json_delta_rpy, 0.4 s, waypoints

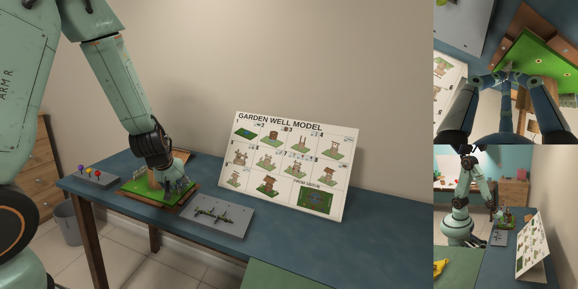R 391 -80 53, 56 1 -83, 4 100 4, 2, tips 0 -10 147, 7 5 146, -7 5 147. Base. Camera -148 -398 454, 87 31 -37, 35 -94 4

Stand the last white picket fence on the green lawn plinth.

{"arm": {"position": {"x": 0.1, "y": 0.0, "z": -0.3}, "grip": 0.23, "thumb": {"thumb_x": 0.0, "thumb_y": -15.8, "thumb_z": -0.4}, "index": {"index_x": 14.0, "index_y": 6.8, "index_z": 0.0}, "middle": {"middle_x": -14.5, "middle_y": 7.7, "middle_z": -0.5}}, "base": {"forward": 0.2, "left": 0.2, "turn_left": 0.0}}
